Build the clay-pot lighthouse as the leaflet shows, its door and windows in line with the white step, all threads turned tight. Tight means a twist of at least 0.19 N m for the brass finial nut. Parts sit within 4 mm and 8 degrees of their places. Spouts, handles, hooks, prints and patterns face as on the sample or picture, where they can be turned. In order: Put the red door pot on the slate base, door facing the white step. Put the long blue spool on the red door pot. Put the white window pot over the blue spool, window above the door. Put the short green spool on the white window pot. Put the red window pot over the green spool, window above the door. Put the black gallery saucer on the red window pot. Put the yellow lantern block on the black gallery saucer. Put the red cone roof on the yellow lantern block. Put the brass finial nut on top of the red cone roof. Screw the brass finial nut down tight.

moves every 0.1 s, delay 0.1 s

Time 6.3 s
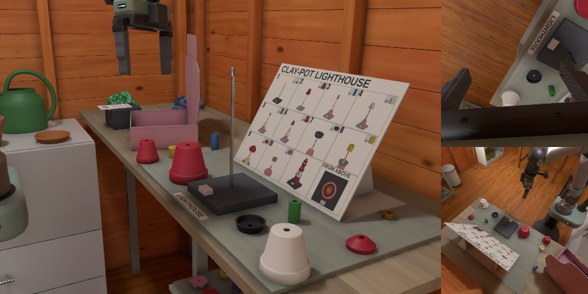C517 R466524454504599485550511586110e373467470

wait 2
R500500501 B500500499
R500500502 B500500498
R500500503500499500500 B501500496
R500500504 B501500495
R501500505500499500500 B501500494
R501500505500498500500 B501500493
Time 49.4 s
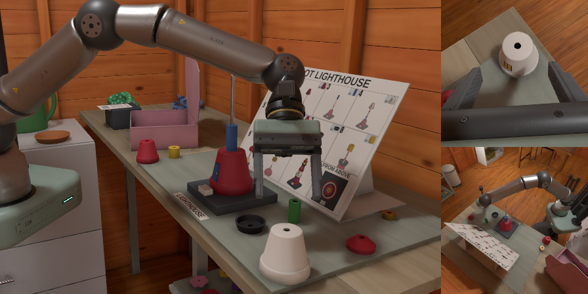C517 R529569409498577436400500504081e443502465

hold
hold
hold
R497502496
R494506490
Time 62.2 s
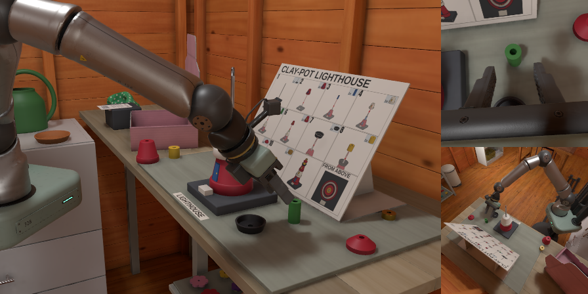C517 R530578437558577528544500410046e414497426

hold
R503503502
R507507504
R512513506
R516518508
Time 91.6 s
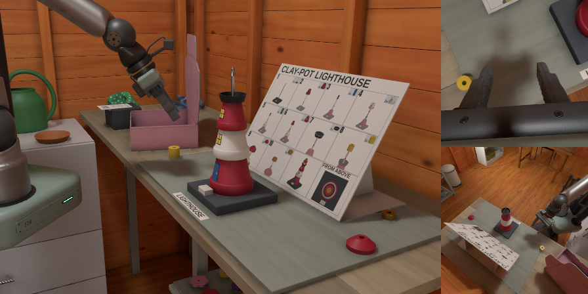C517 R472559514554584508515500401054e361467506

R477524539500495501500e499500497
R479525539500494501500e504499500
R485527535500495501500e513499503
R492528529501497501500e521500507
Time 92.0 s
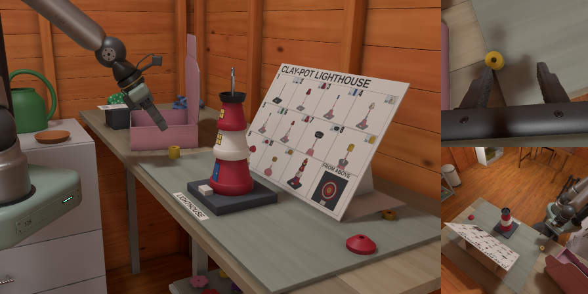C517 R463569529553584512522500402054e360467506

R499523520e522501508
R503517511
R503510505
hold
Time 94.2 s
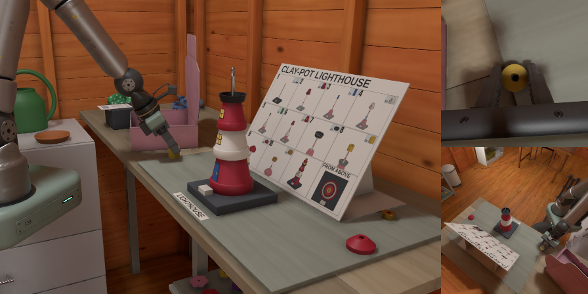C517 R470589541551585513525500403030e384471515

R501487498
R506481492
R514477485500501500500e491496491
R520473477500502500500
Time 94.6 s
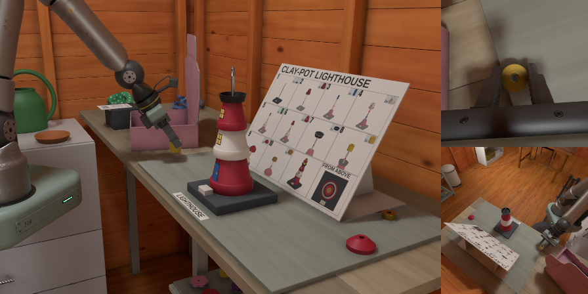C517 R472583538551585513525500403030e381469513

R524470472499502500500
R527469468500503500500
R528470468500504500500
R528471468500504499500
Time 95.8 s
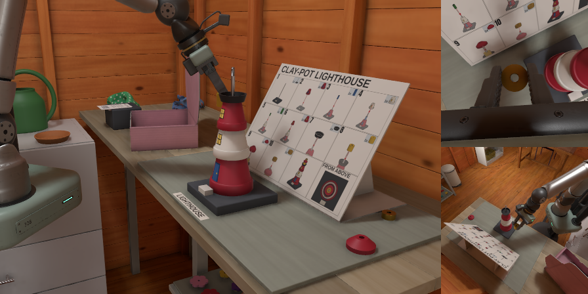C517 R506541498552585505510500401030e387468502

R514459477500504500500
R509459475500504500500
R504460471500503500500
R499465466500503500500
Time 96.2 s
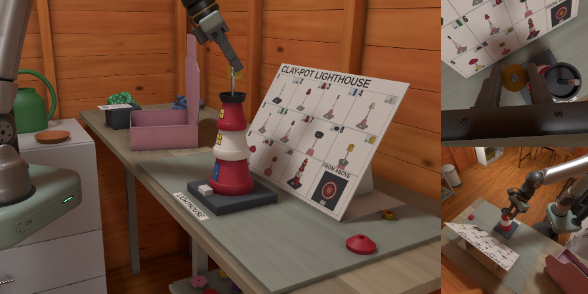C517 R511523486553585502505500400030e391468502

R497472466
R497483472500501500500e502500494
R497493480500501500500e501500497
R498504490e500500498
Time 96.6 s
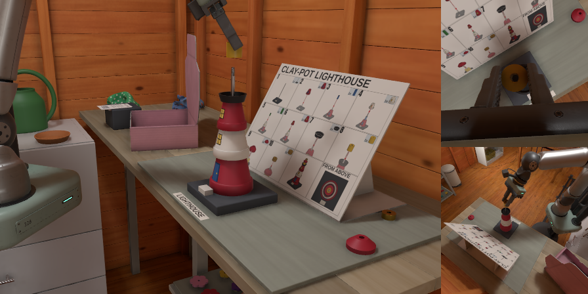C517 R510512473552585501502500400030e392468498

R499509495e499500499
R500508498e499500500
hold
R500500500
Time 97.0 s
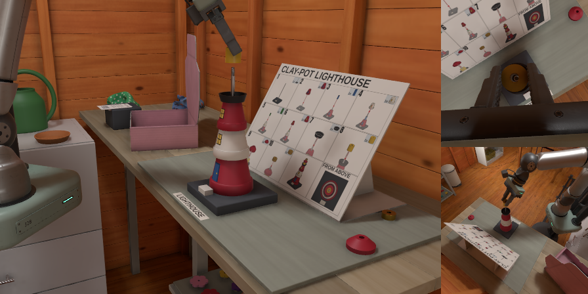C517 R509515471552585501502500400030e392468497

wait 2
R500504500
R500507500
R500509500
R500511500
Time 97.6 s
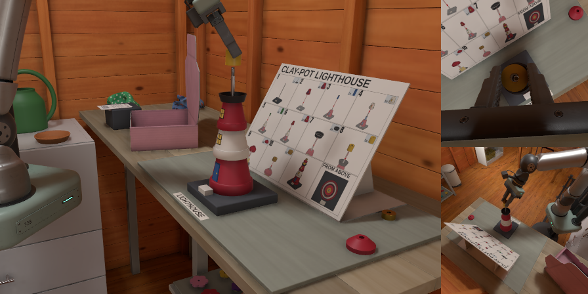C517 R509517471553585501502500400030e392468497

R500515500
R500521500
R500526500
R500529500
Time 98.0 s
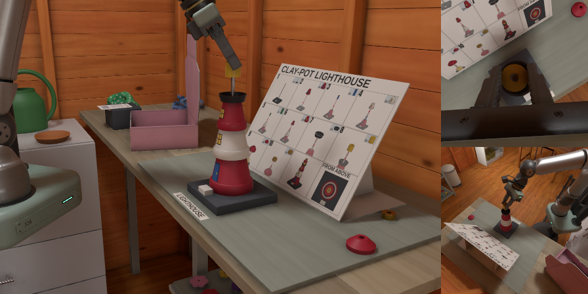C517 R509524471552585501502500400030e392468497

R500522500
R500513500
R499506500
hold
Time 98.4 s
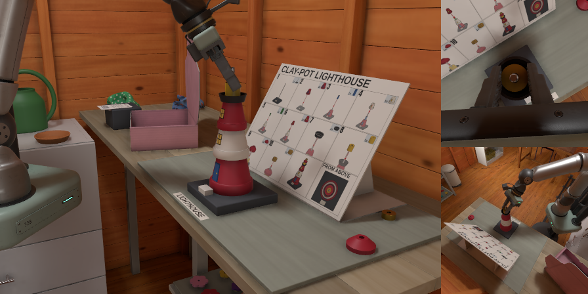C517 R509533471552585501502500400030e394468498

R500500500
hold
R500500500500500500514
hold
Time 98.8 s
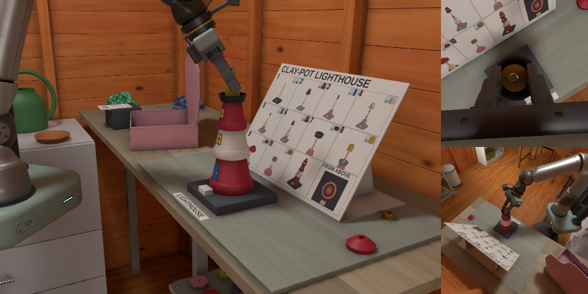C517 R509534471553585501502500400030e394468498

hold
hold
R494497500e493498499
R486493500
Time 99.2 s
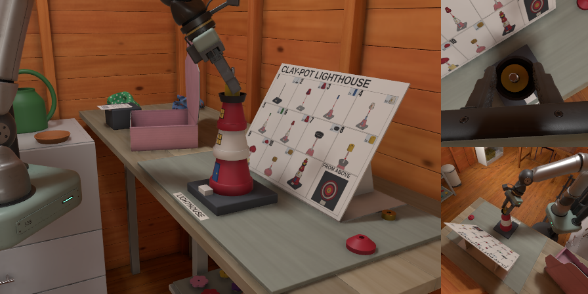C517 R509534471553585501502500400044e393468498

R477488498
R474484495500500500528
R485479489
R500474482500501499500
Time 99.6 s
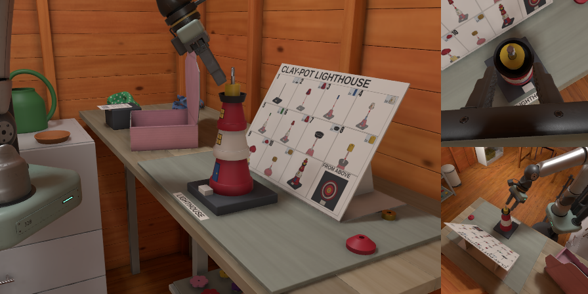C517 R502530470553585501502500400044e382465487

R514472477
R524471472500501499500
R532483473500500498500
R532497470500500498500
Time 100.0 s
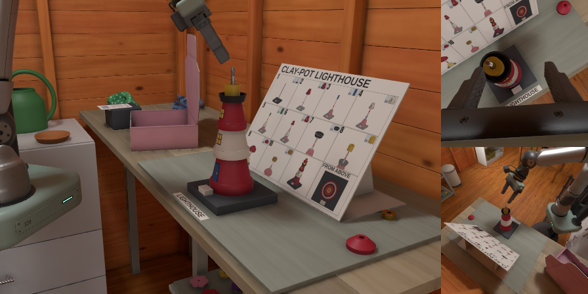C517 R505516460554584500500500400072e389467494

R531513470500501498500
R531527473500501498500e541517500
R528535474500501497500e537517497
R526539476e533516494
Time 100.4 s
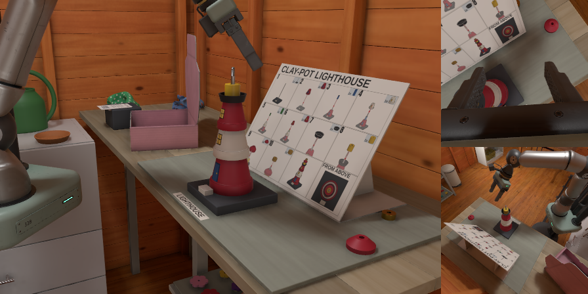C517 R519521447556583500500500400072e410474495

R524540477499501498500e531516491
R524541477499501497500e530518489
R523542477500501497500e529520488
R522542477500501498500
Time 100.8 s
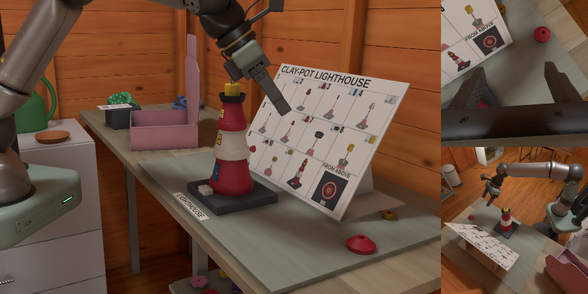C517 R530539436559581499499500400072e424482491

R522543477500501498500
R522543478500501497500
R522543478
R523542480499500498500e527530483
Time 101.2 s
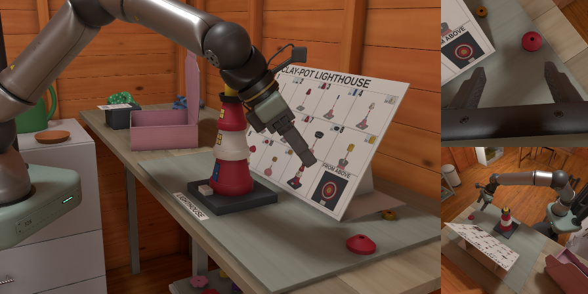C517 R540558426561579499497500400072e437492484

R524541483499500498500e526532485
R524538486
R519529490500501499500
R513519496
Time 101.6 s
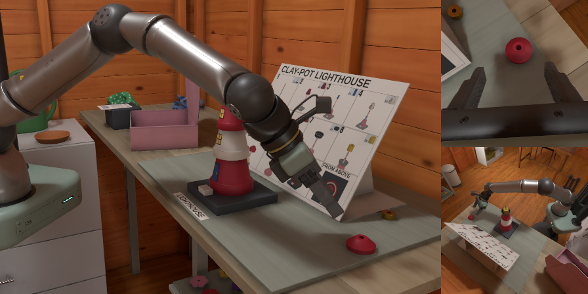C517 R551577418563578498497499400072e448506476

R507508500
hold
R500500500
hold
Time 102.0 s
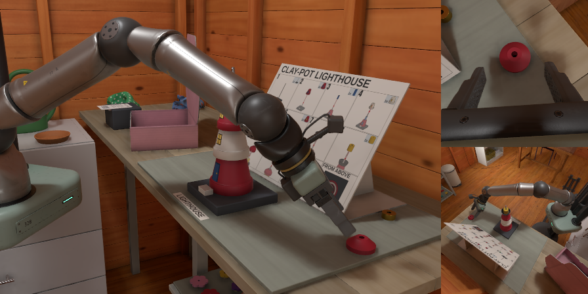C517 R555582417563577497496500400072e451510474

hold
R504504500
R510510499
R516518499
R521521499
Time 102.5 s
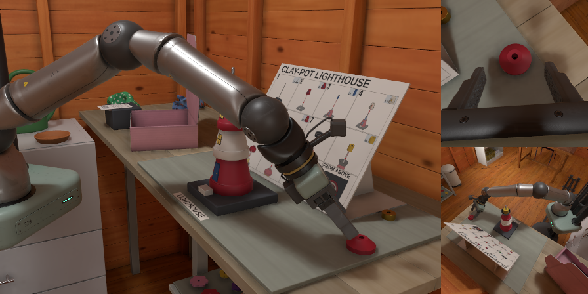C517 R556583417563577497496500400072e453513473

R518518500
R511512500
R505505500
hold
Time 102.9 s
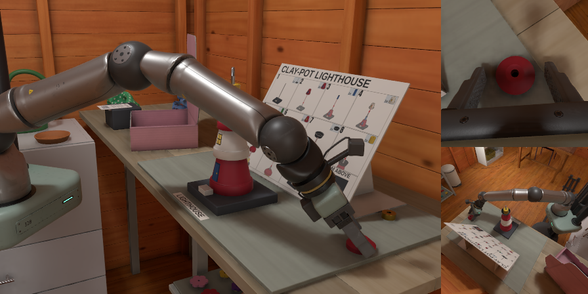C517 R564591416563578497496500400072e457523470

hold
R500499500500500500460
R500500500500500500460
R500500500500500500460
hold
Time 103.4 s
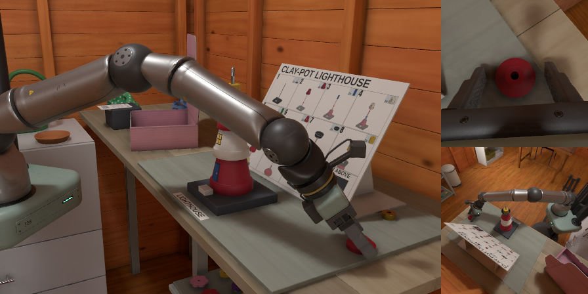C517 R565592416563577497496500400072e457523470

hold
R500500500500500500460
R500500500500500500490
R500500500500500500490
R500500500500500500490
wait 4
R500493500
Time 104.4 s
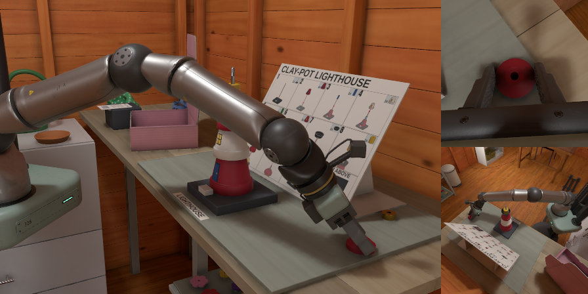C517 R565592416563577497496500400047e457523470

R499484501
R493472505e495484510
R487462509
R481458513
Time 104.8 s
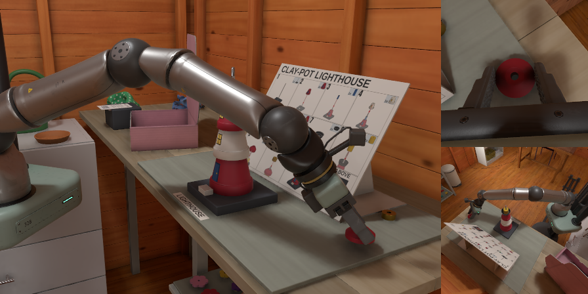C517 R564587417563577497496500400047e456519472

R476458516
R473461519
R471462521500501501500
R471463521e472467524
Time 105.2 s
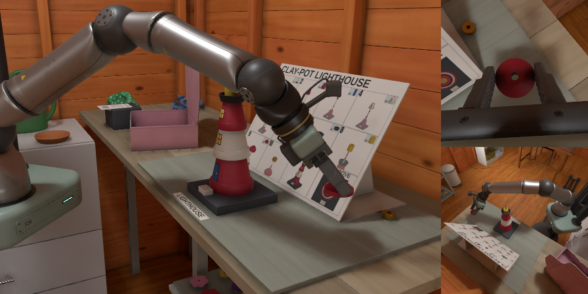C517 R555569423564577497496500400047e446502480

R471463522e471470523
R471464522
R471464523500501500500
R471464525
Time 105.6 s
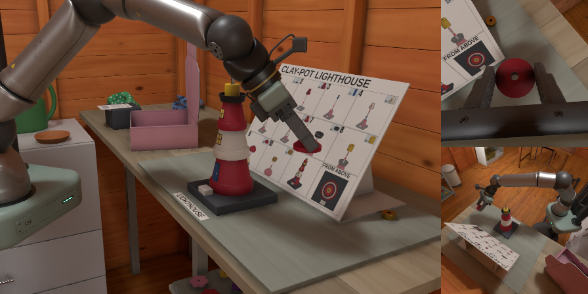C517 R540550434563577497495500400047e432488490

R472464525500501501500
R472464526e463480515
R473465527e462482513
R473465529e460482510
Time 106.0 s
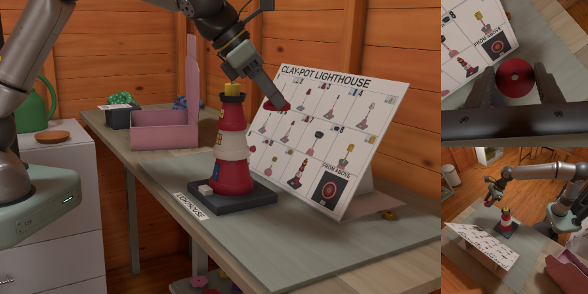C517 R527534445563578496494500400047e415477497

R474467530500501500500e459484507
R475470533e460487504
R478474534
R482483531
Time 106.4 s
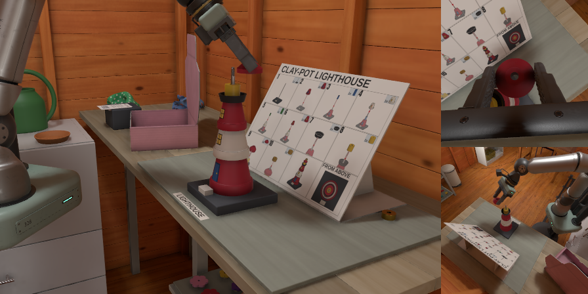C517 R515519459563577495493500400047e397469500

R487493526
R493503516
R497509507
R499508502
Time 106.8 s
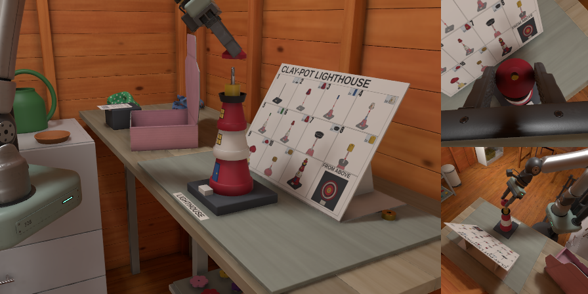C517 R509516470563577495493500400047e386467500

hold
hold
R500503501
R500507501
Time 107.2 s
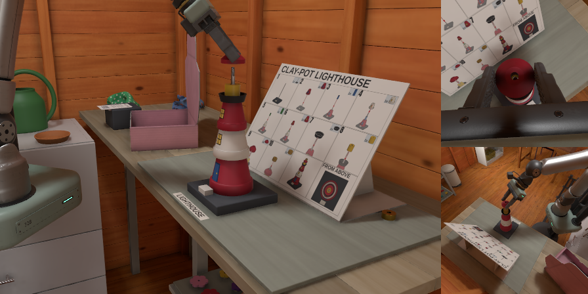C517 R509518470563578495493500400047e386467500

R500510500
R500511499
R500514500
R500518500
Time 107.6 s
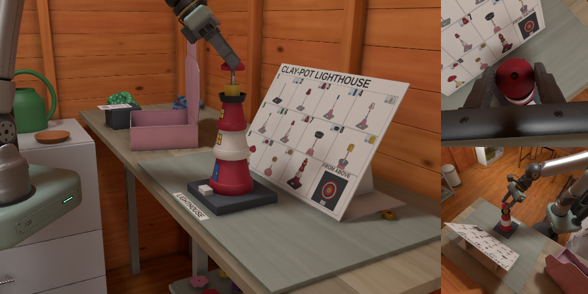C517 R509522470563577495493499400047e386467500

R501516500
R500511500
R500505500
hold
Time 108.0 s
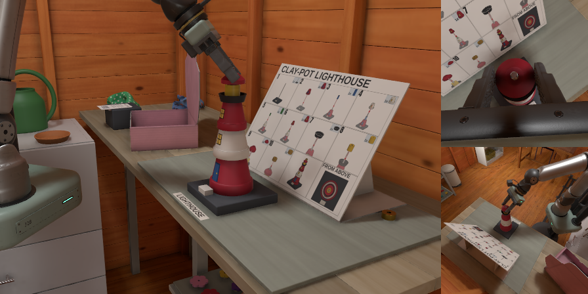C517 R509528470563578495493499400047e387467500

hold
R500500500500500500515
hold
hold
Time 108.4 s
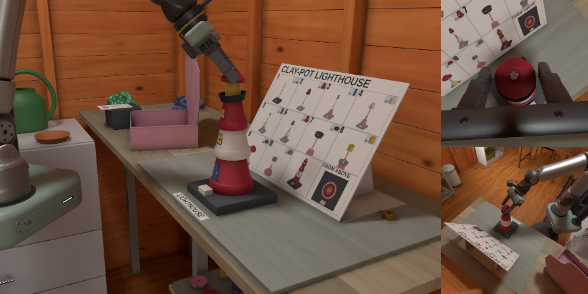C517 R509529470563578495493500400062e387467500

hold
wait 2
R498494500
R496485501e495499502
R493472501501501500500
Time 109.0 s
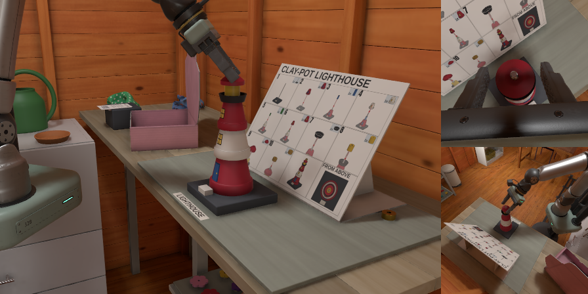C517 R509527470563577495493500400062e387467500

R491461501502501500500
R492458499504501500500
R496462497506502500478
R505476494507502499500
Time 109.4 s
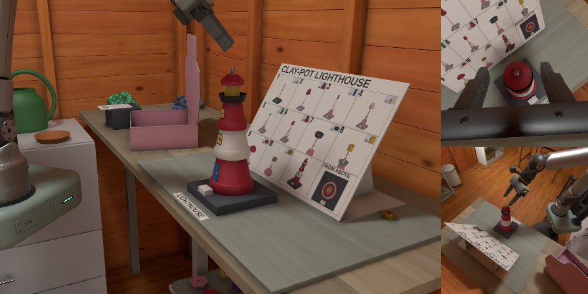C517 R505510471563578498491504400060e382466499

R514491491508502499500
R520505489509503499500e525505502
R523514490510504498500e532508511
R526521489512504498500
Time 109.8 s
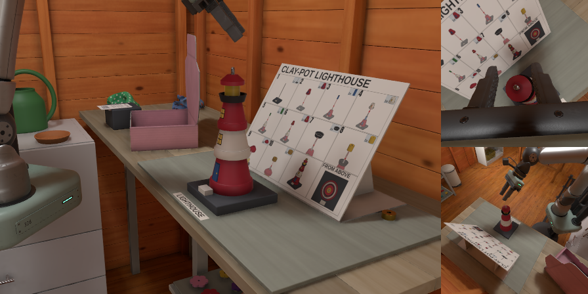C517 R510507467564577504488515402040e388467496

R531526484514505498500
R535530482516505498500
R535532481517505498500
R534532479517506497500
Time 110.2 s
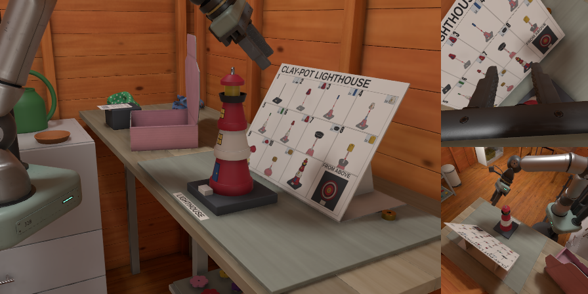C517 R526520460567572517481539410040e407472497

R534531480517506497500e544524486
R534532480517506498500
R534532481517505498500
R532532481517505497500
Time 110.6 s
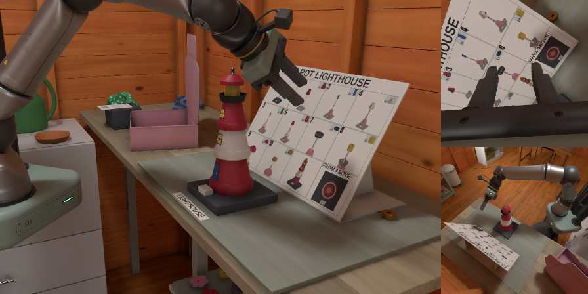C517 R541534451571564529475562425040e427483490

R532534482516506497500
R532535483516506498500
R531536484517506498500e530536475
R530537484517506497500e527538475
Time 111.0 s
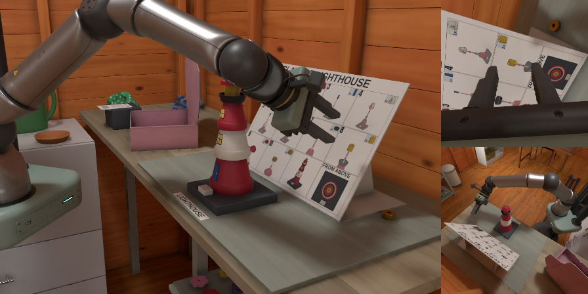C517 R554547444575554537473578443040e441497478

R529537486517506497500e524539474
R529538487516505498500e521542474
R530538489515505498500e519546474
R532537492514505498500e516549476
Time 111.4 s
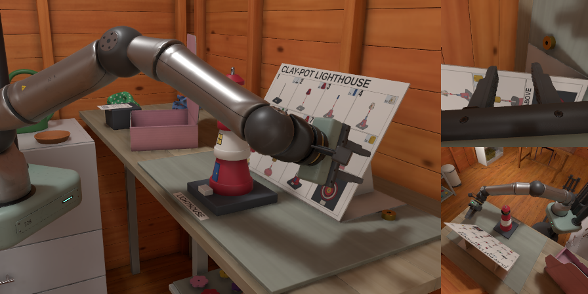C517 R569566437581539544472591471040e453515466

R533533497510504498500e515551479
R530526502506502499500
R522516505503501500500
R513508506
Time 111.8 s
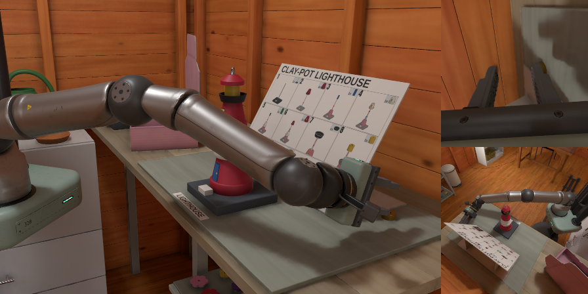C517 R581579435584532545472595485040e459537456

R506503505
hold
hold
R502501506
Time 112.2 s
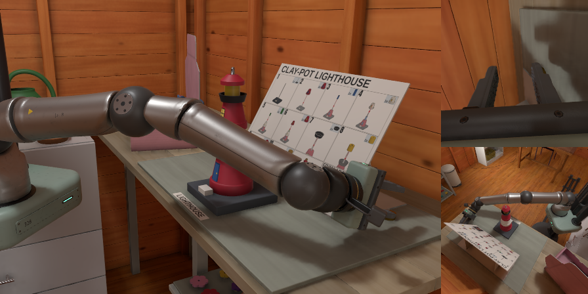C517 R584581436584531545472595486040e459542455

R504502512
R506503517
R509503519
R513503517
